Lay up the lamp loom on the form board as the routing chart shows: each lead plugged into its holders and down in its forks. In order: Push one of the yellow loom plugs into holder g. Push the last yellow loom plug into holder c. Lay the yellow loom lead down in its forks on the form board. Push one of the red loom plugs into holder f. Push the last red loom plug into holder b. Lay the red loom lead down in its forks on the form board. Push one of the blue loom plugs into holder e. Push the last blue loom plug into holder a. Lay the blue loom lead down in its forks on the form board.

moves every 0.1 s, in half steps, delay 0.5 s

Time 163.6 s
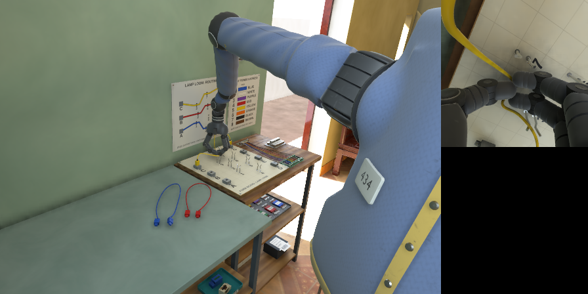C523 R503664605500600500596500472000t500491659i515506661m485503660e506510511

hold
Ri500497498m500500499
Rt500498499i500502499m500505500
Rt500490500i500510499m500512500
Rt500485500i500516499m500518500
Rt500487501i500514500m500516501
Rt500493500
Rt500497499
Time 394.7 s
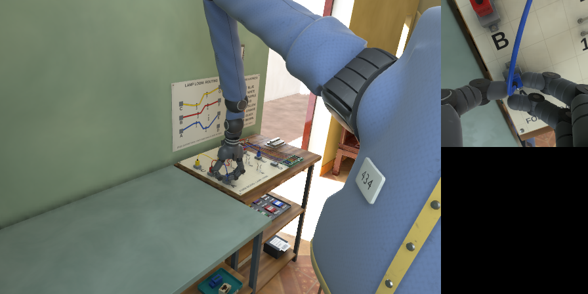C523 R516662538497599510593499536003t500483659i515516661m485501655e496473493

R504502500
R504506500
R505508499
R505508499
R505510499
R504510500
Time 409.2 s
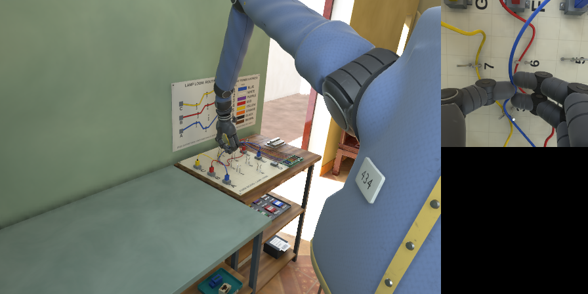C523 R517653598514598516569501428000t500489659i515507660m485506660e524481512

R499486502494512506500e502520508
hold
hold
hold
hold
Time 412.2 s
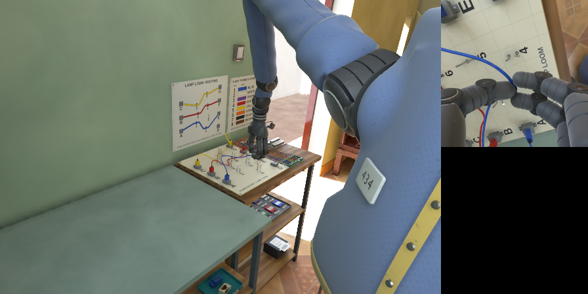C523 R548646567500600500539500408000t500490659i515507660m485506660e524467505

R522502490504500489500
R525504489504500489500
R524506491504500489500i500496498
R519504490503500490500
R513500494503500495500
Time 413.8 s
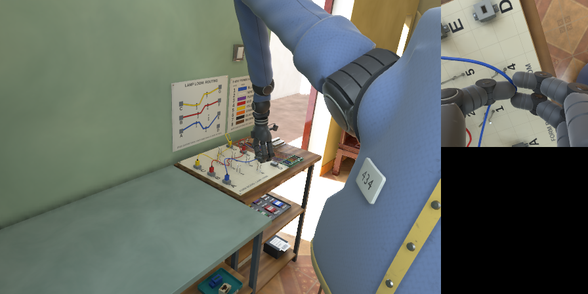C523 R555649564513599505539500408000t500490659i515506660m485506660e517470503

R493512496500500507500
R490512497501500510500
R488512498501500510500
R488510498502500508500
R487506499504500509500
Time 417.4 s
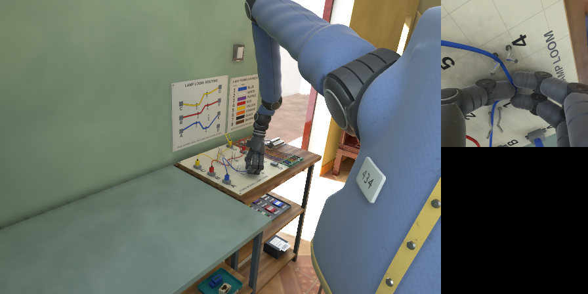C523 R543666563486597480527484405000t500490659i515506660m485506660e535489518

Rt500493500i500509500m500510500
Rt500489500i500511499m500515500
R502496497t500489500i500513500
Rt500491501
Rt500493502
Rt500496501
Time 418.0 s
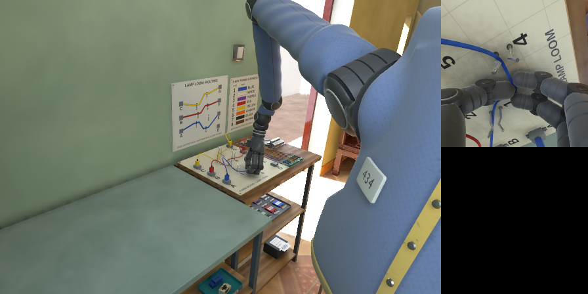C523 R543666564486597480527484405000t500489658i515507660m485507660e535489518

hold
hold
hold
R503496499t500499501
R503492499
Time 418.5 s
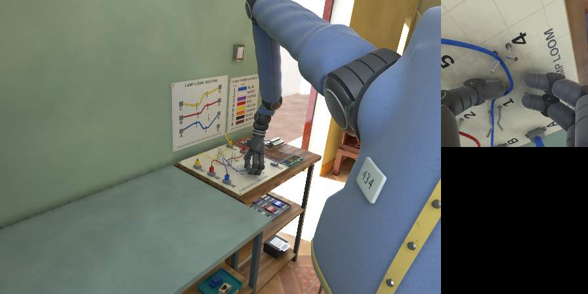C523 R543666563486597480527484405022t500476658i515521660m485521660e535488518

R501486498t500500501
R502482497t500502500
R504480498
R504478498
R504474498505498499500
R504468498510496494500
R502462497514494492500
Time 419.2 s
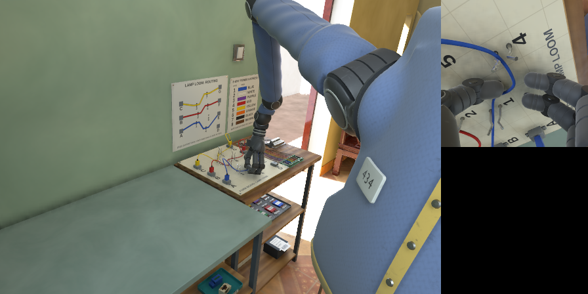C523 R543665563486597480527484405024t500475659i515521660m485521660e535487517

R500462496514494492500
R500468496511494493500
R501476498507496495500
R503488499504498498500
R503494499
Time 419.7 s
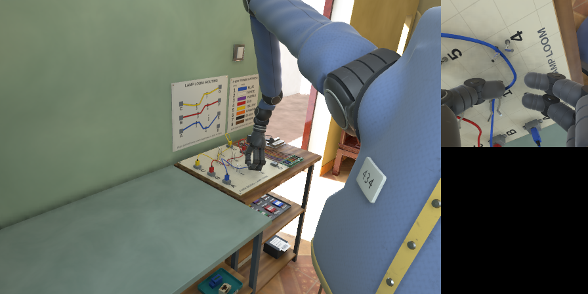C523 R544658563489598484529488405022t500476659i515521660m485521660e529479513

hold
hold
R502482497504496500500
R502466497508490498500
R500444496513484498500
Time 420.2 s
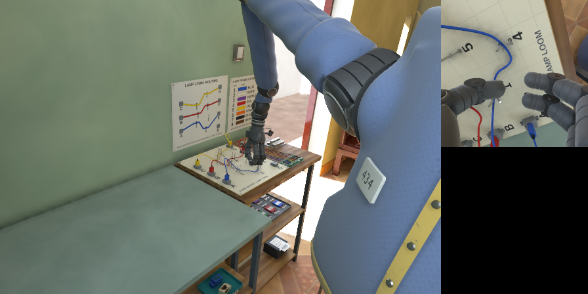C523 R544653563494599492532494405022t500476659i515521660m485521660e524475509

R499432495518480497500
R496430491519476495500e455458454
R492440486521472491500e450464451
R483454481524470491500
R476466477528466488500
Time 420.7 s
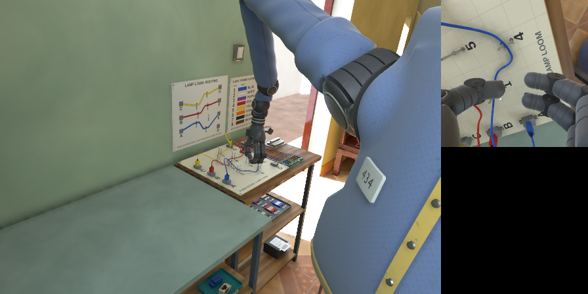C523 R543648563495600495537498407022t500476659i515521660m485521660e519469504

R470474471527464485500
R468478468526464483500
R466480467527466481500
R466482467528466479500e412516431
R468482468527466476500e413524427
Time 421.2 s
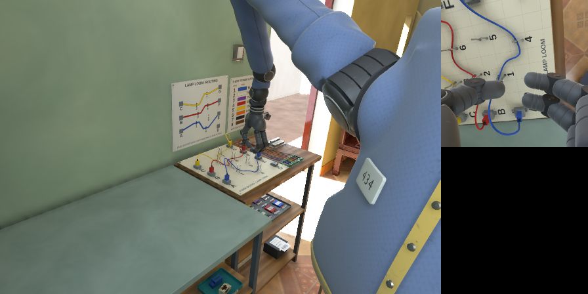C523 R540633561500599515559512420022t500476659i515521660m485521660e503458488

R468480468526466475500
R468482468525468473500
R470482469525470473500
R475486474520478477500
R483490481514484483500
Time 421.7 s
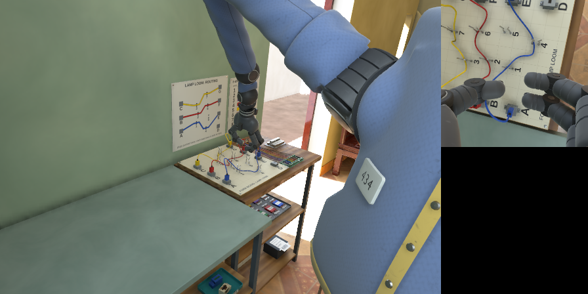C523 R531628553508591541585516449022t500476659i515521660m485521660e479459468

R493494492
R502496497502498497500
hold
hold
Ri500500501m500501501
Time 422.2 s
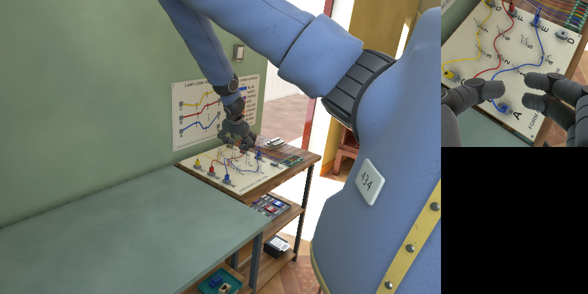C523 R523623547514578561597502475022t500476659i515521660m485521660e458470445

R501496498t500493508i500508508m500508508
Rt500473518i500529518m500529518e505500512
Rt500453519i500546518m500546518
Rt500444509i500553510m500553510
Rt500462500i500536501
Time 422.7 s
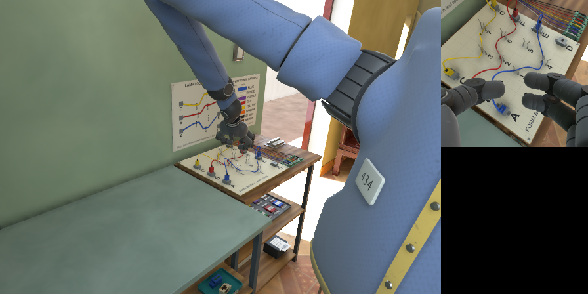C523 R522623546515577563597500478022t500476659i515521660m485521660e456471444

Rt500479496i500518498
Rt500492498i500510498m500510498
Rt500495499m500507498
Ri500504499
R501494498t500500499
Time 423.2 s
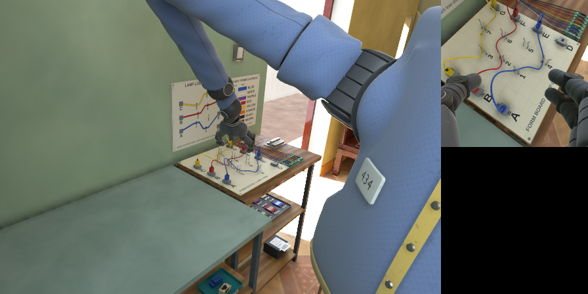C523 R522623546515577563597500478132t500421680i515576681m485575681e457470444

R499482502504500500500t500501500
R495466504509500501500
R491446508513500498500
R489434512516500496500e480496450
R490440510515500497500
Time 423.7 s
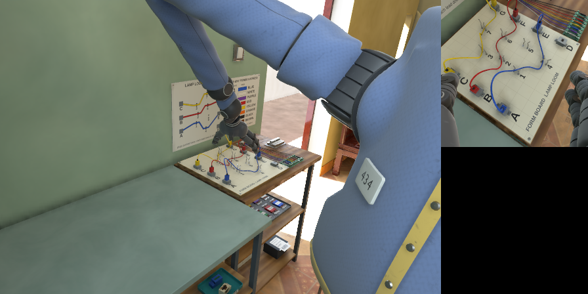C523 R522623546515577563597500478152t500407677i515590678m485590678e457470444

R493456508511500497500
R497476505
R499490502503500499500
hold
R504498498
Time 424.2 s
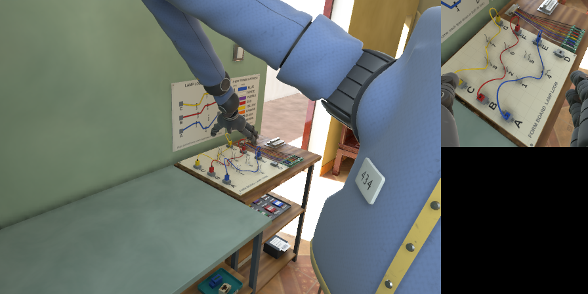C523 R520613548515571569598500478152t500408677i515590678m485590678e454468436

hold
hold
hold
hold
hold
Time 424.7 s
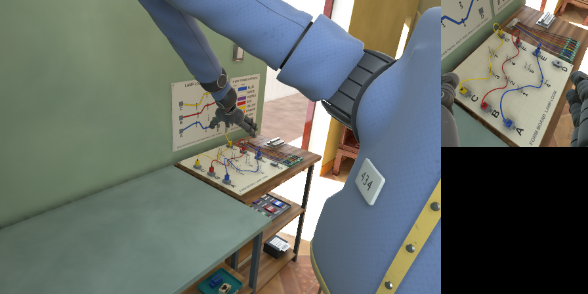C523 R519607550516567572598500478152t500408677i515590678m485590678e452468431

hold
hold
hold
hold
hold
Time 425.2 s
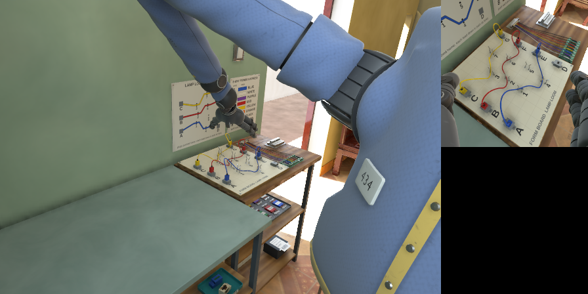C523 R519607550516567573598500478152t500408677i515590678m485590678e452468431

hold
hold
hold
hold
hold
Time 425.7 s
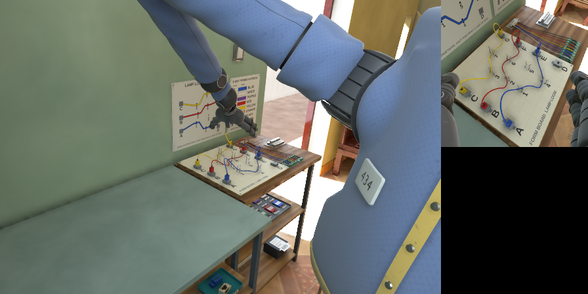C523 R519607550516567573598500478152t500408677i515590678m485590678e452468431

done
